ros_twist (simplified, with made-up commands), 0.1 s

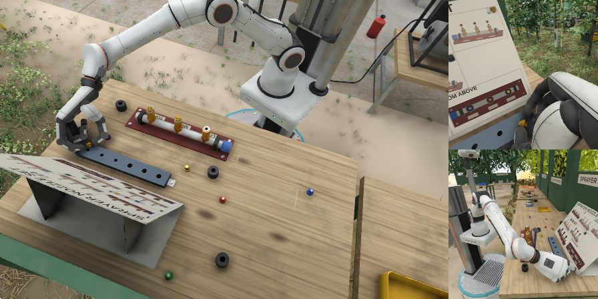R 819 -243 19, 25 66 -71, 94 -35 0, 12, tips 24 43 155, 25 90 157, 9 62 105, -14 57 94, -31 55 84. Camera 946 340 767, -47 -29 -83, -64 76 9

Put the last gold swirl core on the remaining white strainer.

twist: {linear: {x: -0.007, y: -0.002, z: -0.023}, angular: {x: 0.00, y: 0.00, z: 0.00}}
gripper: {position: 0.012}
thumb: {thumb_x: 0.000, thumb_y: 0.000, thumb_z: 0.000}
index: {index_x: 0.000, index_y: 0.000, index_z: 0.000}
middle: {middle_x: 0.000, middle_y: 0.000, middle_z: 0.000}
ring: {ring_x: 0.000, ring_y: 0.000, ring_z: 0.000}
little: {little_x: 0.000, little_y: 0.000, little_z: 0.000}
